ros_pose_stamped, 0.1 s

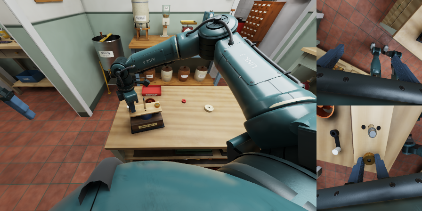R 484 -49 147, 0 0 -100, -99 -13 0, 25. L 421 292 300, 0 0 -100, 0 -100 0, 110. Base. Head -23 46. Camera 104 -31 532, 64 -27 -72, -39 -92 0
right_pose: {position: {x: 0.4840, y: -0.0490, z: 0.1475}, orientation: {x: -0.750, y: 0.661, z: -0.001, w: 0.003}}
right_gripper: {position: 0.0252}
left_pose: {position: {x: 0.4207, y: 0.2920, z: 0.2997}, orientation: {x: -1.000, y: 0.000, z: 0.000, w: 0.000}}
left_gripper: {position: 0.1100}
base: {forward: 0.0000, left: 0.0000, turn_left: 0.000}
head: {pan: -0.398, tilt: 0.799}

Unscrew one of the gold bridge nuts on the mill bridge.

right_pose: {position: {x: 0.4841, y: -0.0490, z: 0.1474}, orientation: {x: -0.888, y: 0.460, z: 0.000, w: 0.003}}
right_gripper: {position: 0.0000}
left_pose: {position: {x: 0.4208, y: 0.2920, z: 0.2997}, orientation: {x: -1.000, y: 0.000, z: 0.000, w: 0.000}}
head: {pan: -0.397, tilt: 0.798}
